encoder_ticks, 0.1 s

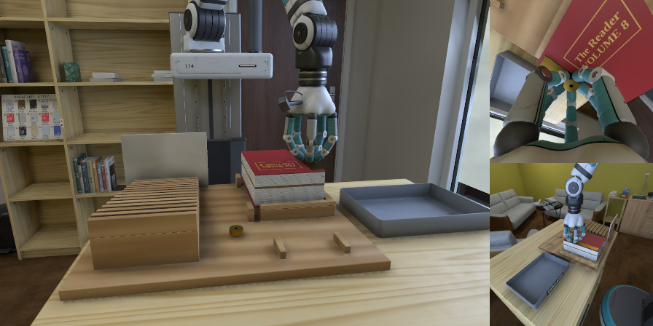R joints -25 45 102 0 33 -141, 541 230 135, 0 0 -100, -97 24 0, 20, tips 0 -18 146, 17 -6 146, 10 14 146, -11 15 147, -17 -5 146. Torso joints 866. Base. Camera 1215 17 303, -96 10 -26, 10 99 -1
1760,2561,3205,2053,2426,441,20,0,-18,146,17,-6,146,10,14,146,-11,15,147,-17,-5,146,866,0,0,2048

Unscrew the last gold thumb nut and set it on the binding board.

1761,2561,3207,2058,2423,164,6,0,-8,141,2,0,137,1,1,137,-1,-1,136,-3,0,138,866,0,0,2048
